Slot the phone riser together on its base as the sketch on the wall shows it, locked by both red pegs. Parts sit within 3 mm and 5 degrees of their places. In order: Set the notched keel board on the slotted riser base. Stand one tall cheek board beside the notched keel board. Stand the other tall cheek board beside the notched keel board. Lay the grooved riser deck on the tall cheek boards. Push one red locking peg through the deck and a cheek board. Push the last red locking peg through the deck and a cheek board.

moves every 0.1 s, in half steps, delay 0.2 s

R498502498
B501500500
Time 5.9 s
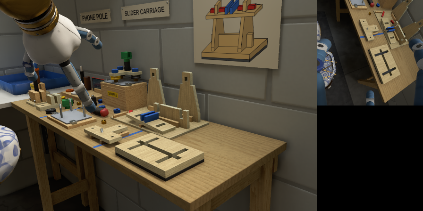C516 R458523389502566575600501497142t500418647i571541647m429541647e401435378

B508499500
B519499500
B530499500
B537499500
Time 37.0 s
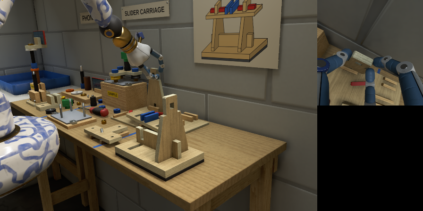C516 R494544517553569549567501426031t500456650i512507645m488506645e431447434

Rt500508501i494495497m507495496
Rt500510500i496495498m505496497
Rt500510499i498496498
hold
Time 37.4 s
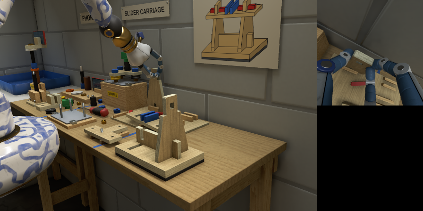C516 R494544517553569550567501426023t500458653i507506644m493505644e431447434

Ri498495498m503496497
R500500498
R502484498
R499464494500504500500
R494452481500514500500
R492446463500524500500
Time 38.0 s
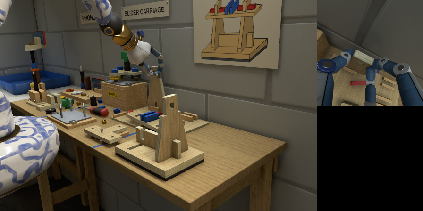C516 R494541516553569549567501426023t500458653i508506644m493505644e430446434

R489450437500538498500
R484454413500550498500
R481458402498554500500
R480464400498556500500
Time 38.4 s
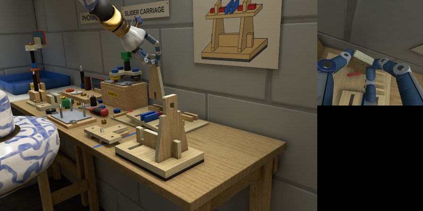C516 R493529505563568536549501413023t500458653i508506644m493505643e419440429

R480470398498558500500
R482474397498558500500
R482478395498556498500
R484482393498556498500
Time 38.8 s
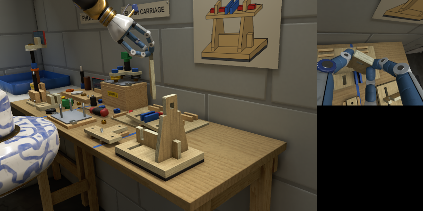C516 R489521482572569508510501400023t500458653i508506644m493505643e411435419

R483486389498558500500
R484490391498558500500
R483496389498558498500
R485502389496556498500
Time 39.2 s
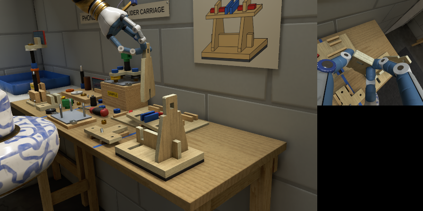C516 R485517458569569478469501405023t500458653i508506644m493505643e407433413

R486510397496552500500
R488520411498544500500
R493532440498530498500
R497540472498514498500
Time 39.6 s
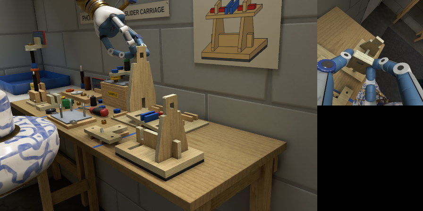C516 R482518435555569453435500424023t500458653i508506644m493505643e407432409

R499528492
hold
hold
hold
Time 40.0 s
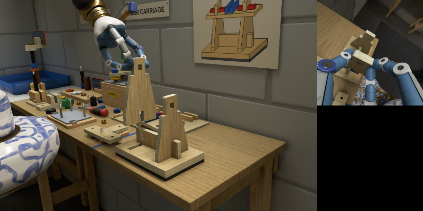C516 R481524429551568447428500430023t500458653i508506644m493505643e409433412

hold
R500502500
hold
R500500502
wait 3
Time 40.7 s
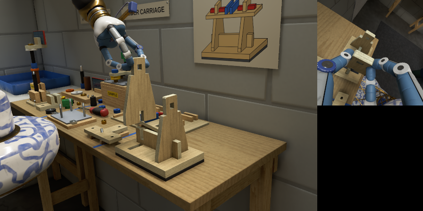C516 R481524429551568447428500430023t500458653i508506644m493505643e409433412

R500510498502502500500
R500520496506502497500
R500524496506500495500
R500522498504500498500
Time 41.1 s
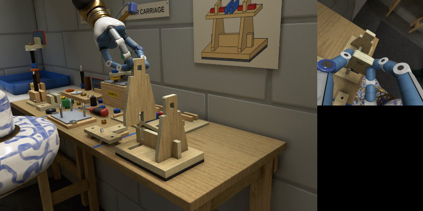C516 R481525429551568447428500431023t500458653i508506644m493505643e409433412

R500524500
R502524500
R500514500
hold
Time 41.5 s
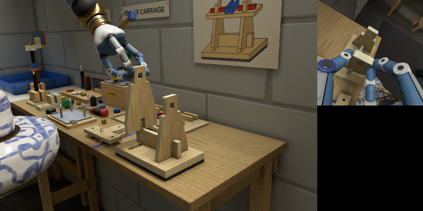C516 R481530428552569449427503431023t500458653i508506644m493505643e410433413

hold
hold
R502518498502500500500
R502534498
R502538500
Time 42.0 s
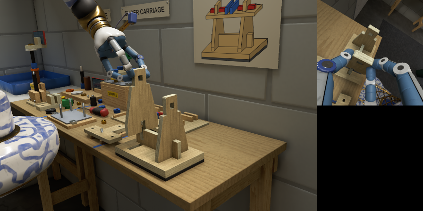C516 R481531428552569449427503431023t500458653i508506644m494505643e411434414

R500534502
R500530500
R500528500
R500528500
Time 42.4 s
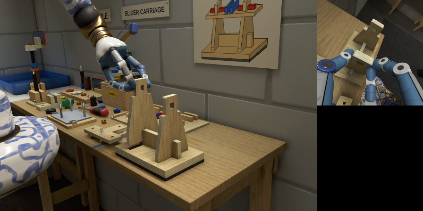C516 R481538428552569449427504431023t500458653i508506644m494505643e414435419

R500528500e502506518
R500518500
hold
hold
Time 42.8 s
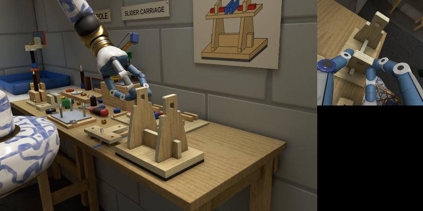C516 R481544428551569449427504431023t500458653i508506644m494505643e416437424

hold
Rt500488499i504503500m496503500
R500502498500498500500t500491499i504502500m495502500
Rt500493498i505502500
R500502500t500491498i504502500m495503502
